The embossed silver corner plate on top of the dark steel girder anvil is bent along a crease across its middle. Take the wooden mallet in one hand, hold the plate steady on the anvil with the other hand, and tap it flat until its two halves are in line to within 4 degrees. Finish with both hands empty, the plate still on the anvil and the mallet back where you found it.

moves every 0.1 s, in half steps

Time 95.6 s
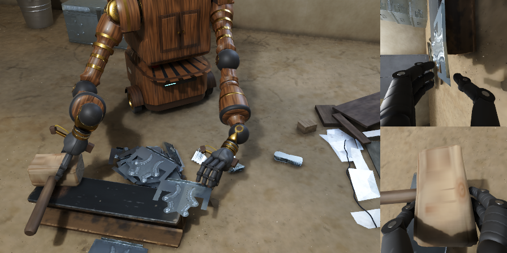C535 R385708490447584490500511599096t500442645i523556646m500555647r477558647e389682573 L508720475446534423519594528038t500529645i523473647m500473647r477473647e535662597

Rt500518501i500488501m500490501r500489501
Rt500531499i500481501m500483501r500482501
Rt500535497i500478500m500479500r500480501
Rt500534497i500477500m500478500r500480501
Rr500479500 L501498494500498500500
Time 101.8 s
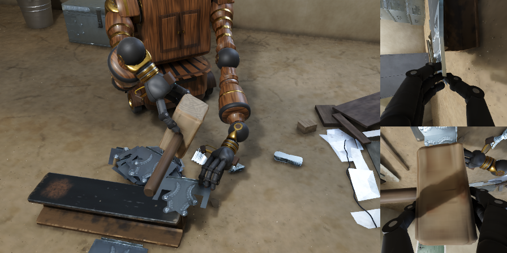C535 R490648466557578475536504593091t500446645i523555647m500554647r477556647e437655546 L509717473449536422524593527000t500510644i523492647m500494646r477497645e535660596

R480712498 Le498502501
R466734502
R472654504
R501466502
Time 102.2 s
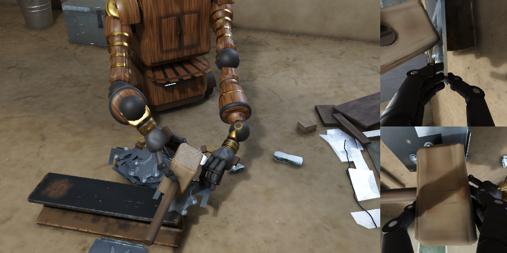C535 R486690466558578476536502593091t500446645i523556646m500555647r477556647e428675557 L509719473448538424527592528000t500512645i523495645m500496645r477498645e535661596

R522338501 Lt500470482i500514493m500510495r500510494
R526310500t500534497i500478500m500480500r500481501
R513336501
R504358500 L500500500501500497500
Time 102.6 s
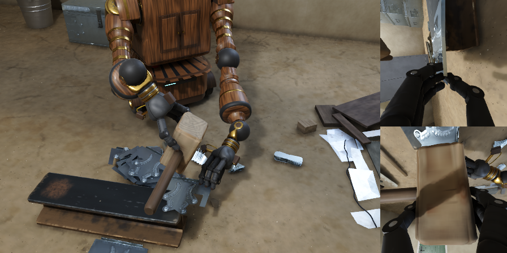C535 R490657466557578475536503593091t500446645i523556647m500555647r477556647e435660548 L509716473448537423527592527000t500511645i523495645m500495645r477497645e535661596

hold
R500542500
R491660501
R475722502
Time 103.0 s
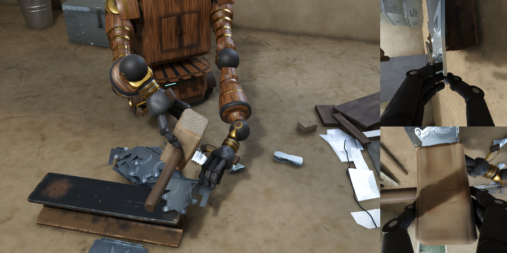C535 R489664466557579476536503593091t500446645i523556647m500555647r477556647e434663550 L509717473448538423527592527000t500511645i523495645m500495645r477497645e534661596

R463724502
R480596503
R508430502 Lt500471481i500512494m500511495r500512494
R513432501 Li500514494m500513494r500503499
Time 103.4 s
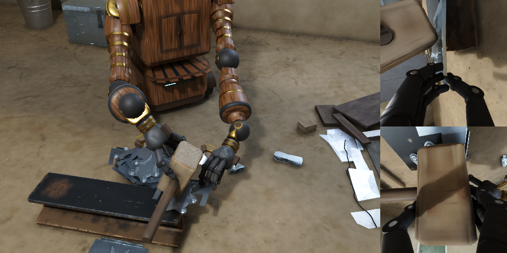C535 R486685466557578476536503593091t500447645i523556646m500555647r477556647e429673556 L509716472448537423527592527000t500510645i523495645m500494645r477507639e534661596

R499498498 Lt500473482i500515493m500516492
R487558501
R487554501
R489538502
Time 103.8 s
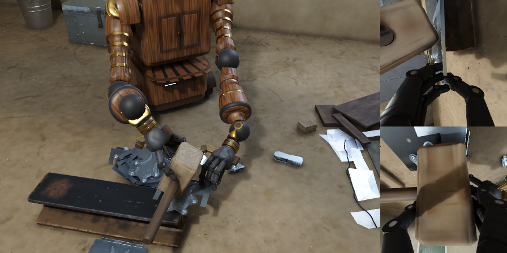C535 R486689466558578475536503593091t500447645i523557646m500555647r477556647e428675557 L509717473448538424527592527000t500511644i523495645m500495645r477508639e535661596

R490546499499502503500
R491548501 Lt500471482m500513494
R491548501
R493550500
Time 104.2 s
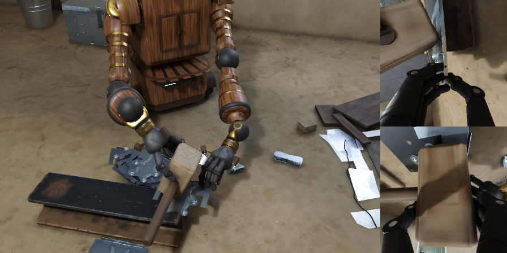C535 R485691466559576475536503593091t500448645i523558646m500556646r477557647e427676558 L509718474448538423527592528000t500513645i523496645m500497645r477508639e534661597

hold
hold
R500480500
R509408499
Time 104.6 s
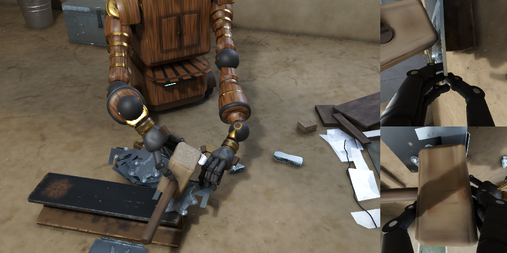C535 R485688466557578476536502593091t500447645i523557646m500556647r477557647e427675557 L509717473448538423527592527000t500512645i523495645m500496645r477508639e534661597

R519346500 L502486496498502497500
R519316500 L501494502500504496500m500515493e504486495
R516322499 L500494500500504496500e501484494
R514336500 L500494500499502494500e499498498
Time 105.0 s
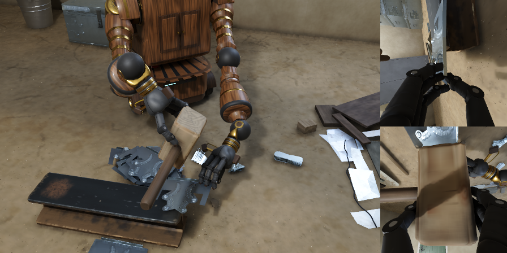C535 R489652466557578475537503593091t500447645i523557646m500555647r477557647e434660548 L509715472447538424529592526000t500511645i523495645m500495645r477508639e535660596

R508394502 L498498501e498502501
R504472502 Le499500498
R500568500
R496634500
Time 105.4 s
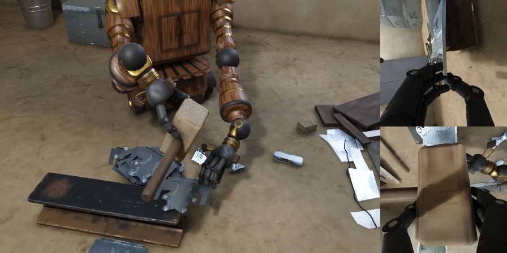C535 R490654466557578475537503593091t500447645i523557646m500555647r477557647e436655546 L509715473447538424530592526000t500511645i523495645m500495645r477508639e535660596

R481696500
R466730502
R472658504
R501478502
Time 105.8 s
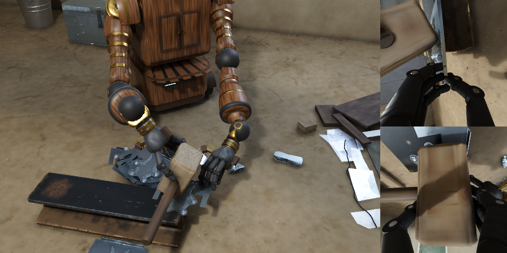C535 R485689466558578475537503593091t500447645i523557646m500555647r477557647e428675557 L509717473447539424530592527000t500512645i523495645m500496645r477508639e535661596

R519374500 Lm500513494
R525360498 L502496499501502497500
R509438499 Le501496497
R487566501
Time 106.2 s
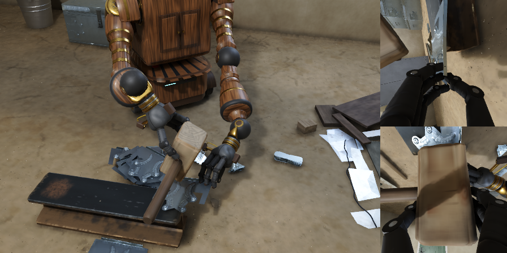C535 R489672466557578475537504593091t500447645i523557646m500555647r477557647e433667552 L509715473447539425530592526000t500510644i523495645m500495645r477508639e535659596

R475638502 Lm500515492
R475614502
R486558500
R487554501
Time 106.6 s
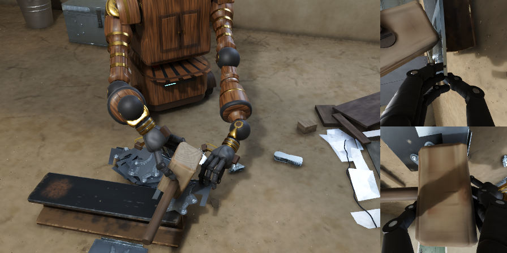C535 R485690466559577475536503593091t500448645i523558646m500556646r477557647e427675557 L509717474447540425530591527000t500512645i523496645m500497644r477508639e535660596

R489558502 Li500513494m500513494
hold
Lt500469481
hold
hold
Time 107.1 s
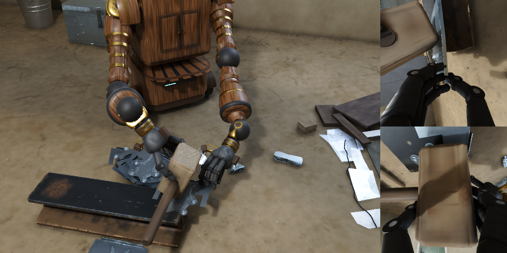C535 R485690466559576474536503593091t500448645i523558646m500557646r477557647e426676558 L509717474447540425531591527000t500513645i523496645m500498644r477508639e535660596

R504486500
R516418499
R528344499
R528294499 Lt500472482i500514493m500515493
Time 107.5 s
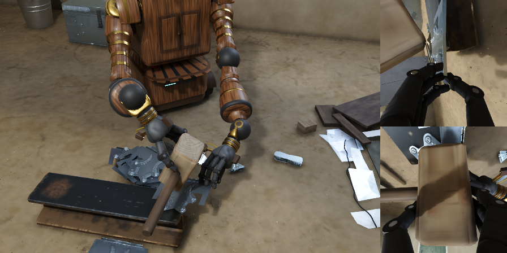C535 R488675466557578476537502593091t500448645i523557646m500556647r477557647e431669553 L509715472447539425530592526000t500511645i523495645m500495645r477508639e535660596

R514306500
R504348502
R498414501
R498466501
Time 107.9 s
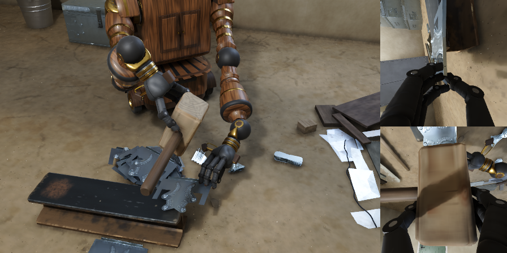C535 R490644466557578475537503593091t500448645i523557646m500556647r477557647e437652545 L509715473447539425530592526000t500511645i523495645m500495645r477508639e535660596

R498494501
hold
R500490500497498499500 L500500500
R500492493493496497500 L499506503501498502500
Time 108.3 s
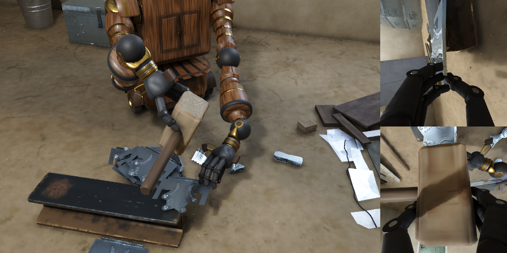C535 R490644466557578475536503593091t500448645i523557646m500556647r477557647e437652544 L509715473447539425530592526000t500511645i523495645m500495645r477508639e535659596

R499504487490496495500 L499510506501496506500
R498566489 L497512507501496506500e498506504
R495638496497498499500 L497512507503496505500
R478704499 L499508503
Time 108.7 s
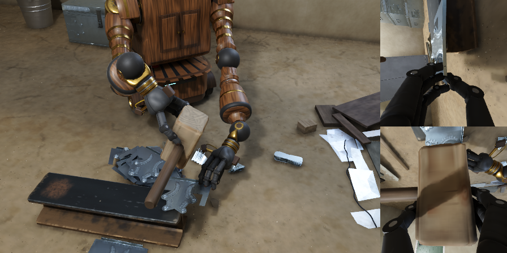C535 R490660464559576474534506594091t500448645i523557646m500556647r477557647e434661548 L509718474447537424524593528000t500511645i523495645m500495645r477508639e535661597

R461738501
R469644503 L499498498499500498500
R508446502 Lt500473483i500515493m500516492
R529330501 Lt500471481m500513494
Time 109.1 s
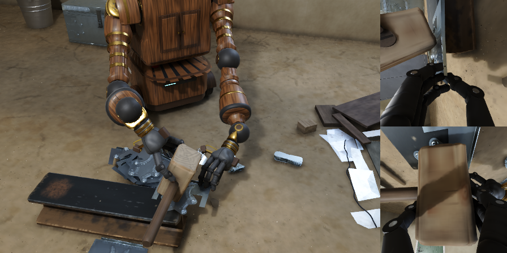C535 R486685464560576474534505594091t500448645i523557646m500556647r477557647e428673555 L508718474447536424523593529000t500511645i523495645m500496645r477508639e535660596

R529306501
R514338503 Le498504501
R503358501
R500430500
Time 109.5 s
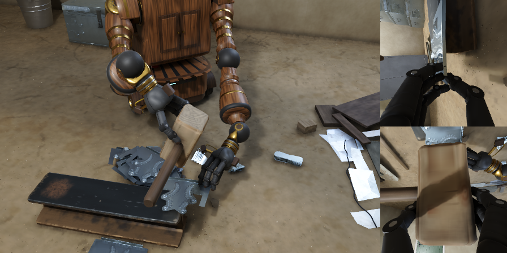C535 R490650464559576474534506594090t500448645i523557646m500555647r477557647e435656546 L508718474447537424523593529000t500511644i523495645m500495645r477508639e535661596

R500552500
R488670500 L502502499t500472483m500515493
R469728500
R460712499
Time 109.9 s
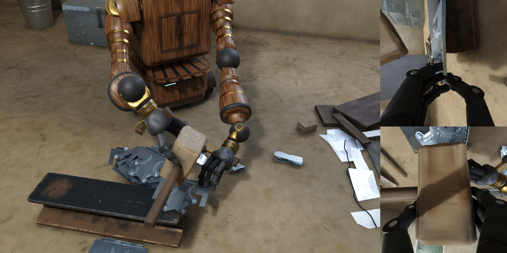C535 R487679464559576474534506594090t500447645i523557646m500555647r477556647e430670553 L509718474446537424523593529000t500511644i523495645m500495645r477508639e535661596

R487550501
R523366502
R533310500
R522320501
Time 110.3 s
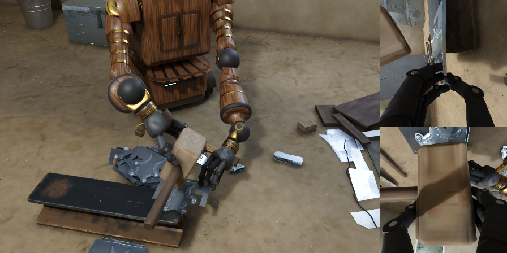C535 R489669464560576474534506594090t500447645i523557646m500555647r477556647e432666551 L509718474447536424523593528000t500510645i523495645m500495645r477508639e535661596

R507350500
R501380502
R498488501
R496614500
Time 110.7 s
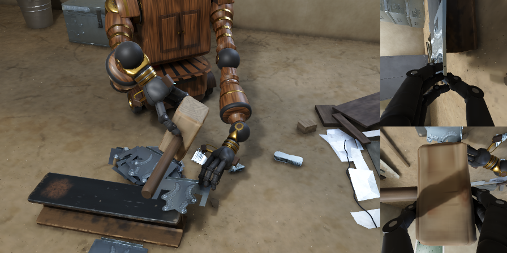C535 R490649464560576473534507594090t500447645i523557646m500555647r477556647e435655546 L509718474447536424523593528000t500510645i523495645m500495645r477508639e535661596

R478710499
R462738500
R471640502
R508446502
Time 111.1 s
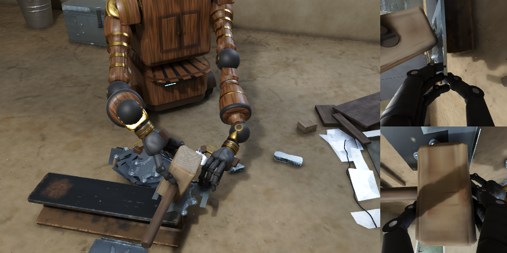C535 R485691464560576474534505594090t500447645i523557646m500555647r477556647e427675557 L509720475447537424523593530000t500511645i523495645m500495645r477508639e535661597

R528330499
R528306499
R513338501
R506358501
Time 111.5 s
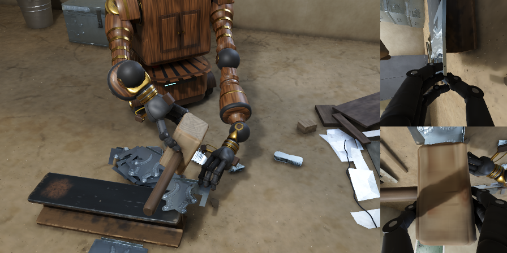C535 R490657464559576474534506594090t500447645i523557646m500555647r477556647e434660548 L509718474447537424523593529000t500510645i523495645m500495645r477508639e535661596

R501430502
R500552500
R487670499
R469728500
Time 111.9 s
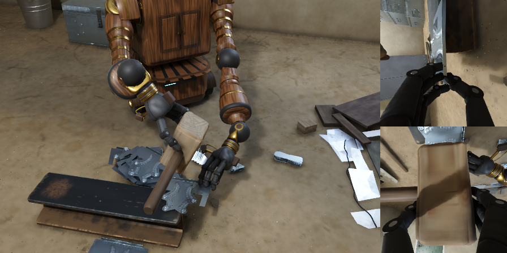C535 R489666464559576474534506594090t500447645i523557646m500555647r477556647e433664550 L509718474447537424523593529000t500510645i523495645m500495645r477508639e535661596

R458716500
R484568501
R515396502
R529320501
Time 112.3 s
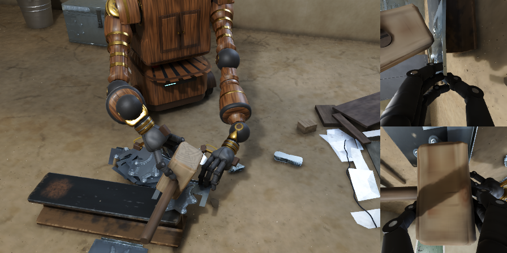C535 R486683464560576474534505594090t500447645i523557646m500555647r477556647e428672555 L509718474447537424523593529000t500510645i523495645m500495645r477508639e535661596

R526288500
R514318500
R503366501
R498428501
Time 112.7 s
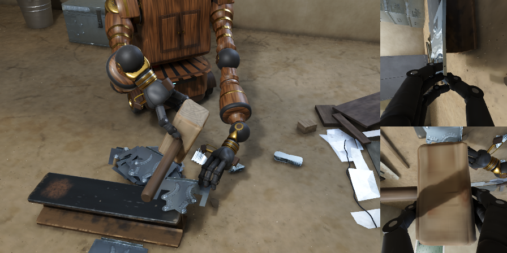C535 R490647464559576474534506594090t500447645i523557646m500555647r477556647e436653545 L509718474447537424523593529000t500510645i523495645m500495645r477508639e535661596

R501468502
hold
hold
L498502501500498500500e501494497
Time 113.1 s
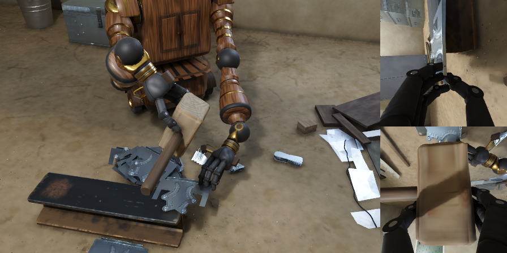C535 R490644464560576474534506594090t500447645i523557646m500555647r477556647e436652544 L509718474447537424523593529000t500510645i523495645m500495645r477508639e535661596

L498506501501498502500e499492498
L497506502501498502500e501494497
L497506502501496502500e501494497
hold
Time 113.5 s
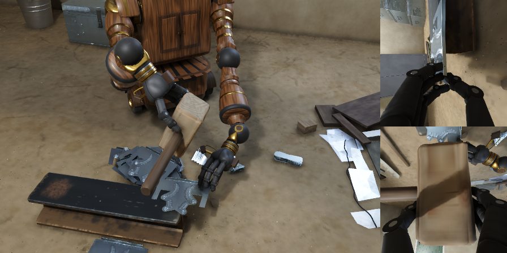C535 R490644464560576474534506594090t500447645i523557646m500555647r477556647e436652544 L508720475447536423519593530000t500510645i523495645m500495645r477508639e535660596

hold
L500500500
hold
Lt500478487i500511495m500511495
Lt500492496i500504498m500504498
Lt500501500i500499500m500499500r500499500
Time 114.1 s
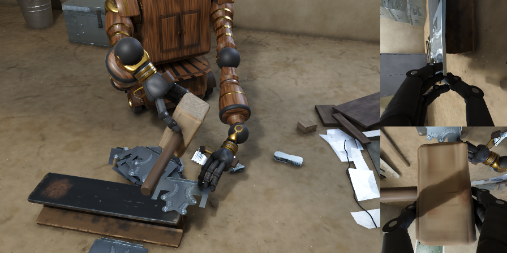C535 R490644464560576474534506594090t500447645i523557646m500555647r477556647e436652544 L508720475447536423519593530000t500511645i523494645m500494645r477508639e535660596

L500498500499500498500t500502500i500498500m500498500r500498500
Lt500503499i500497500m500497500r500496500
Lt500503499i500496500m500496500r500495501
Lt500512500i500486501m500487501r500481505
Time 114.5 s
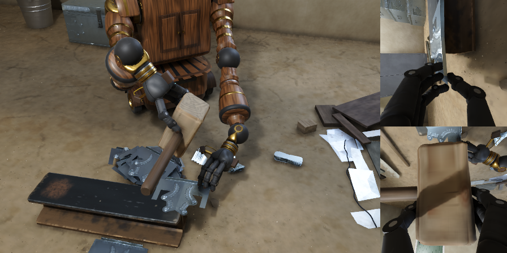C535 R490644464560576474534506594090t500447645i523557646m500555647r477556647e436652544 L508720475447536423519593530005t500514645i523491645m500492645r477505639e535660596

Lt500517500i500484501m500484501r500476506
Lt500512500m500486501r500476505
Lt500506500r500483503
Lt500501500
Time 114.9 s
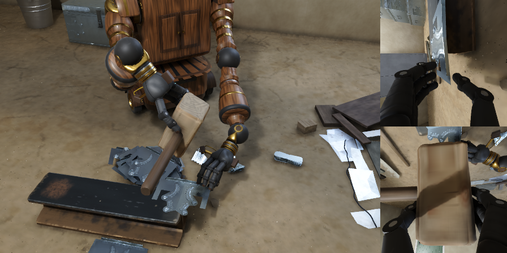C535 R490644464560576474534506594090t500447645i523557646m500555647r477556647e436652544 L508720475447536423520593530033t500528645i523476646m500477646r477480645e535660596

Lt500499500r500495501
hold
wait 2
L500496500
L499494498
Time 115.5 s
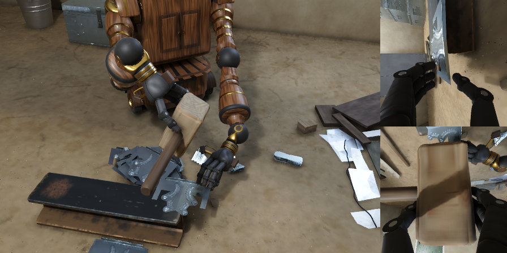C535 R490644464560576474534506594090t500447645i523557646m500555647r477556647e436652544 L508720475447536423520593530034t500527645i523476646m500475646r477476646e535660596

hold
hold
hold
R498492501
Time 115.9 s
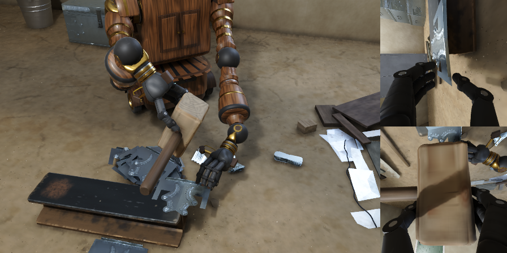C535 R490644464560576474534506594090t500447645i523557646m500555647r477556647e436652545 L508720475447536423520593530034t500527645i523476646m500475646r477476646e535660596

L501496502t500504500i500495500m500495500r500495500
R501492502 L498496504500504500500t500511500i500489500m500489500r500488500
L494498509500508500500i500489500e500512504
L492500517500514500500e502522511
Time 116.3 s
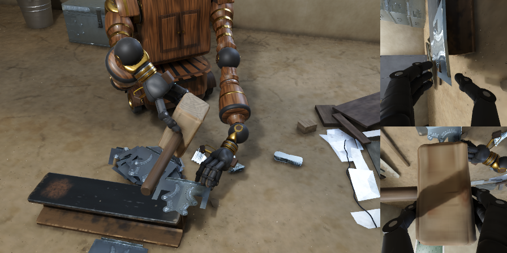C535 R490644464560576474534506594090t500447645i523557646m500555647r477556647e436652545 L507720475445536424521593530048t500534645i523468646m500468647r477467646e535661596

L487498525498520501500e502518511
L485496533498524501500e507514507
R497492502 L481498541498528501500m500499500e509510504
L477496543498530501500e508502502
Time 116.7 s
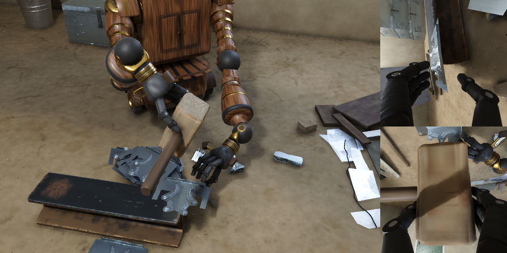C535 R490644464560576474534506594090t500447645i523557646m500555647r477556647e436652544 L504720482433535435525594525055t500537645i523464646m500465646r477464646e536664598

R498492501 L477498543498530501500e509498499
L481496541500528500500e508494497
L482494535500524500500
L485494526498516501500
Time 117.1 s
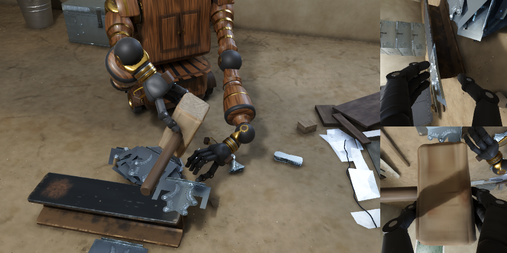C535 R490644464560576474534506594090t500447645i523557646m500555647r477556647e436652544 L499720491421535450529594519055t500538645i523464646m500464646r477464646e537663598

L491496515501510502500
L495498508501506502500
L499494503e502494496
hold
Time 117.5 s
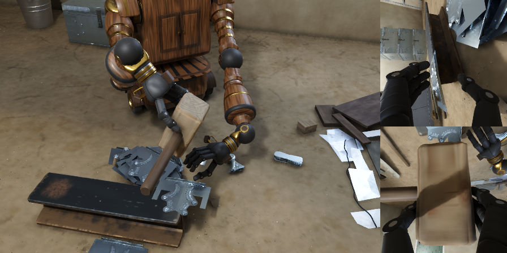C535 R490644464560576474534506594090t500447645i523557646m500555647r477556647e436652544 L498720493418534453529594518055t500538645i523464646m500464646r477464646e538662597

hold
L504496495499496498500t500496500i500504500m500504500r500504500
L509498487499492498500t500495500i500505500m500505500r500505500
L512500478500486500500t500495500
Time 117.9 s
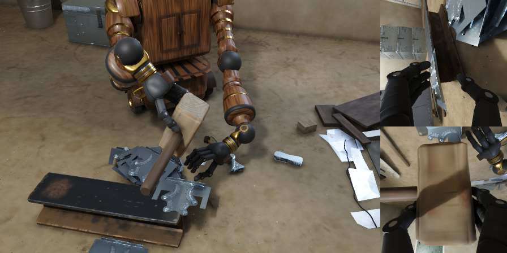C535 R490644464560576474534506594090t500447645i523557646m500555647r477556647e436652544 L498720492420535451529594518051t500536645i523466646m500467646r477466646e537664598

L518496468500480500500t500495500i500505500m500504500r500505500
L519496462500474500500t500492499m500503500
L521496458500470500500t500498500i500502500
L520498457502470499500t500493499i500503500m500504500r500503500
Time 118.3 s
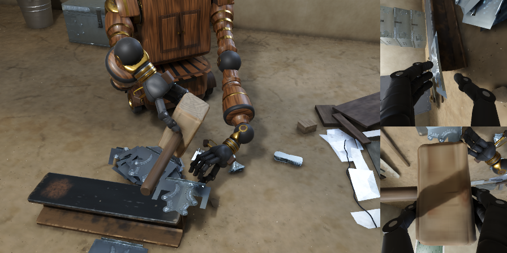C535 R490644464560576474534506594090t500447645i523557646m500555647r477556647e436652544 L503720484430535438525594524041t500530645i523471646m500470646r477471646e536665599

L518496458501470497500t500501500i500501500m500501500r500501500
L515494464499474498500i500500501
L515498474500478500500i500499500m500499500r500499500
L513494480500484500500
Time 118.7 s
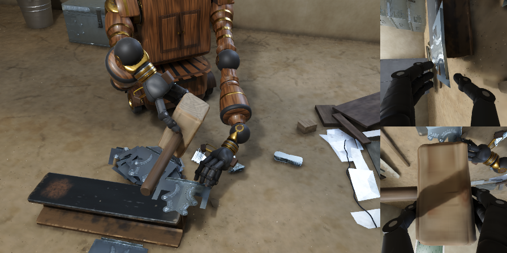C535 R490644464560576474534506594090t500447645i523557646m500555647r477556647e436652544 L507720476443536426521593529040t500530645i523471647m500472646r477472646e535663597

L507498489500490500500
L503496493499494498500
Le501498497
hold
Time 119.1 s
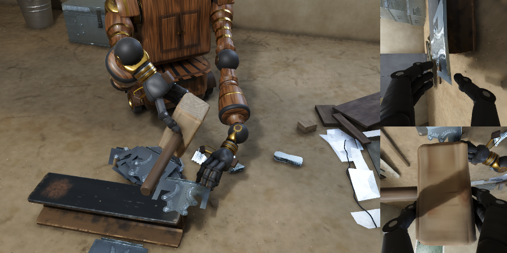C535 R490644464560576474534506594090t500447645i523557646m500555647r477556647e436652544 L508720475447536423520593530041t500530645i523471646m500471646r477471646e535662597

L500496500
Lt500496500i500504500m500504500r500504500
R497500499 Li500505500m500505500r500505500
R494508499 Lt500495500
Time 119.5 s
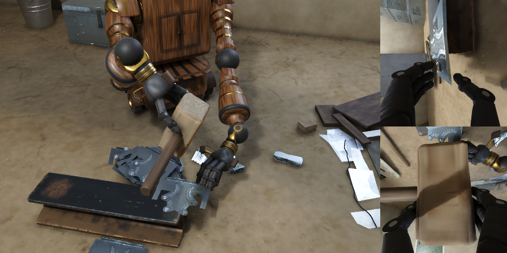C535 R490644464560576474534506594090t500447645i523557646m500555647r477556647e436652545 L508720474448536423520593530036t500528645i523473646m500474646r477474646e535661597

R492522495498496501500 Lt500496500i500505500m500505500r500505500
R490530495497494499500 Lt500496500i500505500m500505500r500504500
R487544494500494500500 Lt500496500m500505500r500504500
R485554491500494500500 Lt500496500i500505500m500505500r500504500
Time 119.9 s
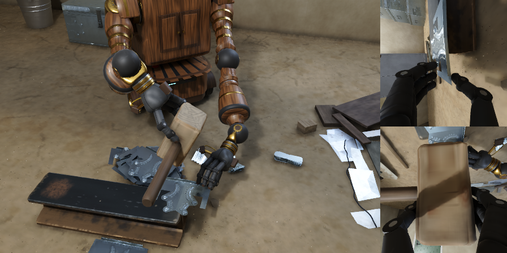C535 R488653462560576476531506595090t500447645i523557646m500555647r477556647e433655546 L508720474448536423520593530027t500524645i523479646m500479646r477478646e535661597

R486554490497494499500 Lt500496500i500505500m500505500r500504500
R486556490497492499500 Lt500496500m500505500r500504500
R486554490498492501500 Lt500496500i500505500m500505500r500504500
R486554490498494501500 Lt500496500i500505500m500505500r500504500
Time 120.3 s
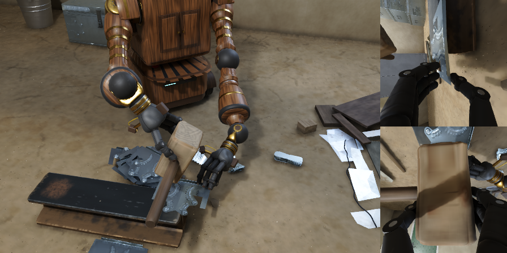C535 R485667460562576479525506597090t500447645i523557646m500555647r477556647e430659547 L508720474448536423520593530017t500520645i523484646m500485647r477483646e535661597

R486554490498494501500 Lt500496500m500505500r500504500
R485554491498494501500 Lt500496500i500505500m500505500r500504500
R487548491498494501500 Lt500496500i500505500m500505500r500504500
R490538492497494499500 Lt500495500i500505500m500505500r500505500
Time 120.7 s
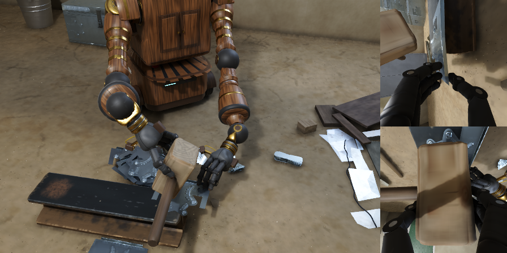C535 R483681457562576482520506598090t500447645i523557646m500555647r477556647e429661548 L508720474447536423520593530008t500516645i523489647m500490647r477487646e534661597

R492522495497496499500 Li500505500m500505500r500505500
R494512499 L500496500t500495500i500505500m500504500r500505500
Lt500501500r500505500
R494494499 L497496499t500499500i500501500m500501500r500502500e505486492
